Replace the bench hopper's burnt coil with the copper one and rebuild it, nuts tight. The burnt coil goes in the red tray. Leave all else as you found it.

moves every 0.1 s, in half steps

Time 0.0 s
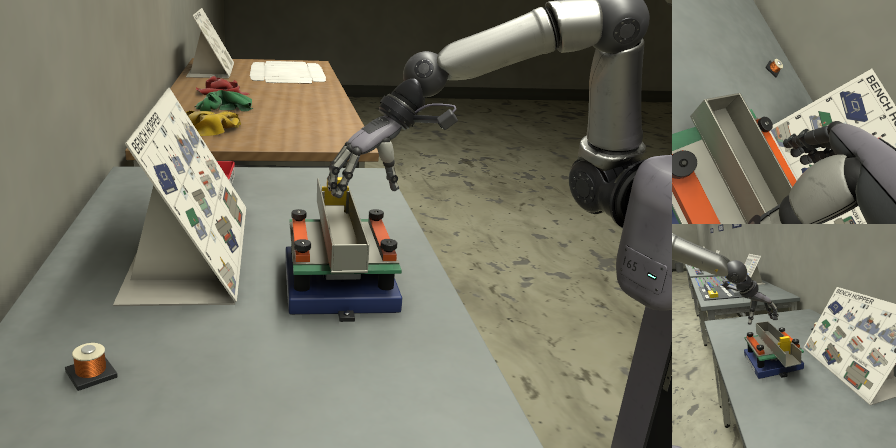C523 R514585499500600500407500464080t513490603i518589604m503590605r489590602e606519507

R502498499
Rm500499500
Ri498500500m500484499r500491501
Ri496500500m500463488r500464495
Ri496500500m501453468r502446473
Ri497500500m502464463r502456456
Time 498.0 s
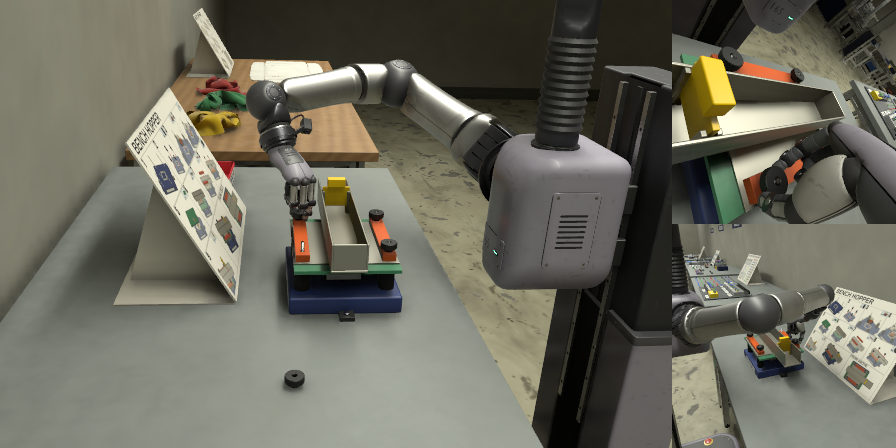C523 R487603516500600502546502411009t509524604i514554605m506537560r492534554e532556574

R501498497498654501500t509536482i506465480m500500497
R501498497498654501500t509532485i506468483r500500498
R501498497498648501500t508527489i505472488m500500497r500500498e581544547
R501498497496642501500t506521492i504478491r500500498
R501498497497638503500t505514496i503484495m500500497r500500498
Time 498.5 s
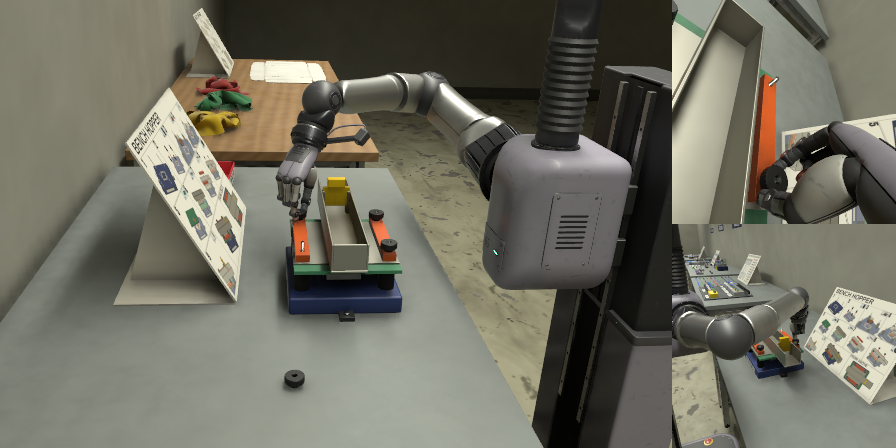C523 R487603516501600501444501417009t511524604i517555606m506537556r492534550e550563586

R503498497499636503500t504510497i500488496r500500498
R504498494501638502500t506510498i496487496m500500498r500501498e488472489
R503498495501642502500t506513497i499484495m500501498r500501498
R501498497501646502500t505518494i503478492
R499498498501650504500r500501499e425392420
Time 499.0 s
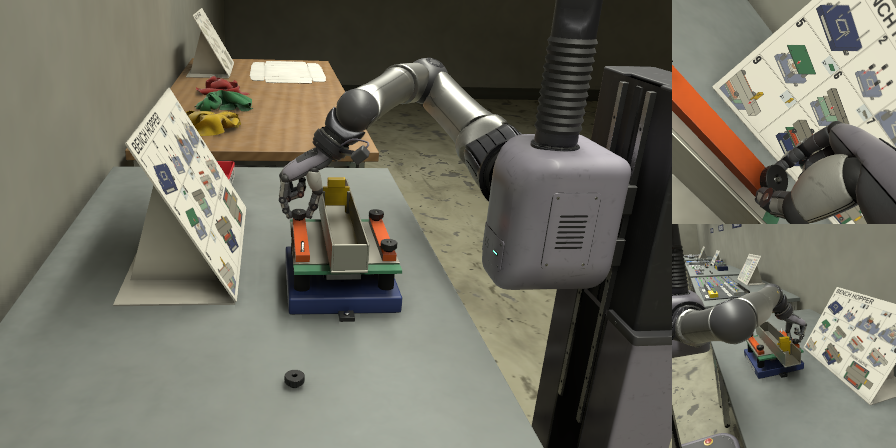C523 R487603515502600500400502493010t513524604i512557605m506538553r492535548e548556583

R499498498501654504500t503516495i503480493
R499498496503656503500r500501499
R499496498503656501500t502517494i504479492
R501498497504656501500
R503496497504636501500e453448389
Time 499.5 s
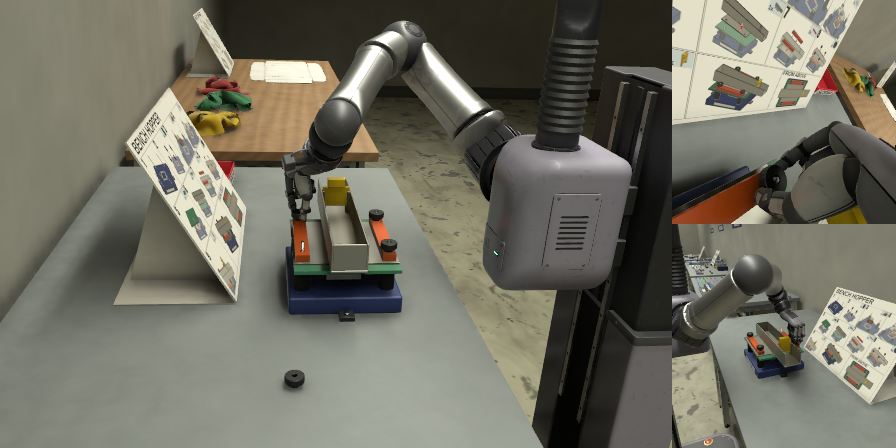C523 R487603516501600498449502586010t514523604i513555605m506538553r492536547e532537560

R503496497504592501500t502521493i503477492
Rt503525490i503473489
hold
Rt502523491i504476490
Rt502519493i502479492
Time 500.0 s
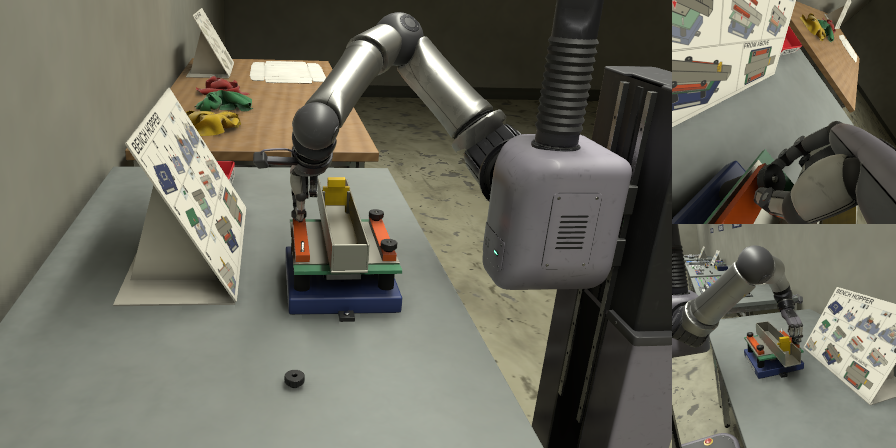C523 R487603515500600500487500599010t514524604i517555606m506538553r492536547e528533551

Rt502517494i500481493
hold
R501498497500496500500t502510497i500488496
R501498497500486500500t500502500i502498500
R501496497500462500500t500499500i502501500
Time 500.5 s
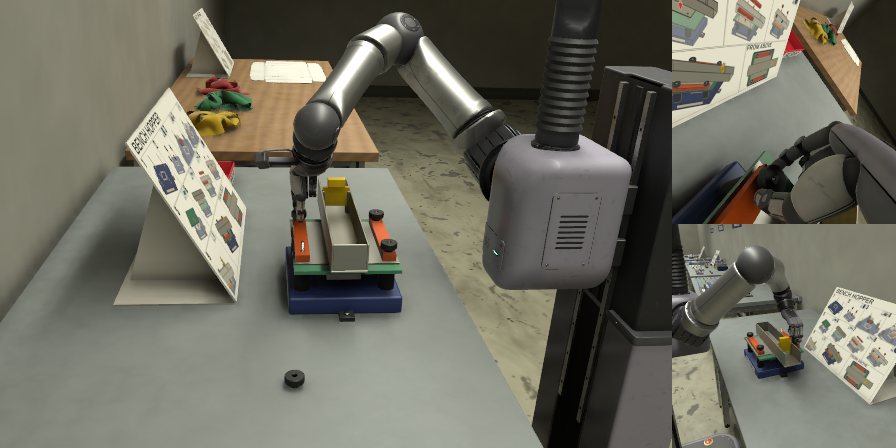C523 R487603515500600500483500598012t514522604i516556606m506538553r492536547e528533551

R497492497500420500500t499498500i501502500
R495486497500382500500t500497500i501503500e552520582
R495482497500356500500t500495500i501504500m500500501r500499501e566542611
R497480497500348500500t500496500i499503500m500499505r500499504e576570627
R497486499501346502500t499498500i497502500
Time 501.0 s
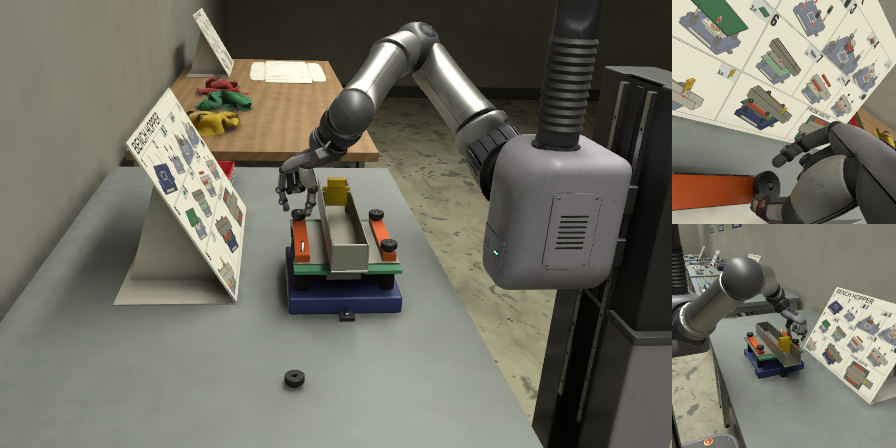C523 R486600515501600499413501549019t513517604i516561606m506537555r492535549e539538567

R499492498501346502500t499499500m500500505r500499505
R501498497501350502500i497501499m500500505r500499505
R501498497499354503500
R499498498499360503500m500499503r500500503
R497498499499364503500
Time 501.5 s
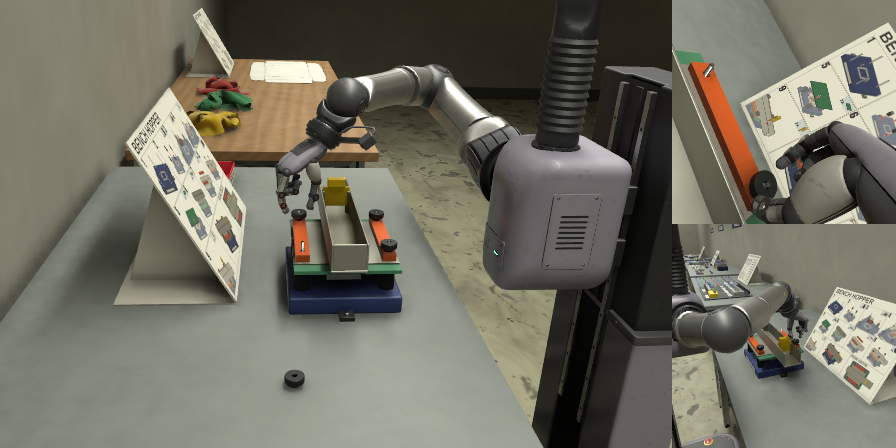C523 R486600515502600500415501448020t513517604i513562605m506537562r492534555e551560585

R497498499499364503500
R497498499499362503500
R499498498499356503500
R499498498498350501500e423474458
R501502496496346501500
